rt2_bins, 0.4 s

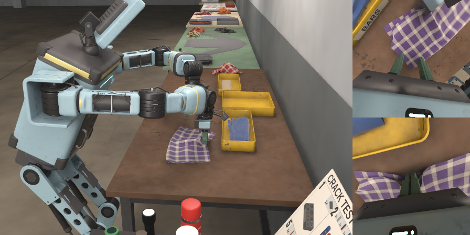R 569 32 14, 1 0 -100, 0 -100 0, 3. L 502 176 92, 1 -23 -97, -85 -51 11, 38. Base. Camera 633 -1402 701, -12 92 -37, 99 12 -1

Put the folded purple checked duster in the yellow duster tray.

0 128 128 128 128 128 128 248 102 113 131 144 135 181 150 128 128 128
